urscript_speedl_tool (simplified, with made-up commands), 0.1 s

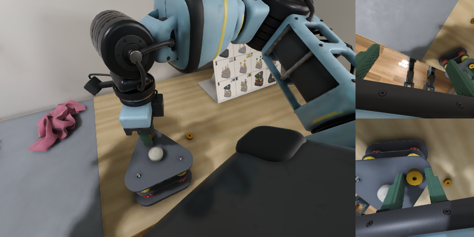R -73 280 199, 1 100 0, -5 0 100, 34. L -375 43 101, 0 100 0, 79 0 61, 110. Base. Head -38 48. Camera 431, 0 75 67, 100 0 0

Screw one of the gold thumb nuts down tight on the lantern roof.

right: speedl(in_tool([-0.001, -0.005, 0.001, 0.02, 0.03, -2.03]), a=5)
right: rq_move(177)
left: speedl(in_tool([0.000, 0.000, 0.000, 0.00, 0.00, 0.00]), a=5)
left: rq_move(0)
set_base([0.000, 0.000, 0.00])
set_head([0.00, 0.00])
